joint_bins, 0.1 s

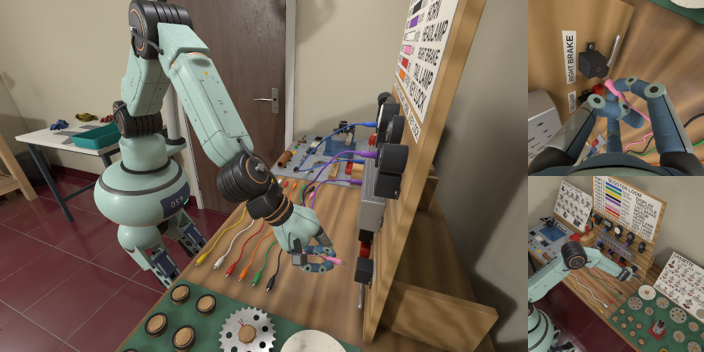R joints 25 40 91 -103 -30 -83, 637 -185 914, 63 20 -75, -78 19 -60, 18, tips 0 28 102, 11 0 142, -11 0 143. Torso joints 268. Base. Camera 658 -554 1305, -35 80 -48, 92 38 -4

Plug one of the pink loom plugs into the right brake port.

128 128 128 128 128 128 6 128 128 128 128 128 128 128 128 128 128 128 128 128
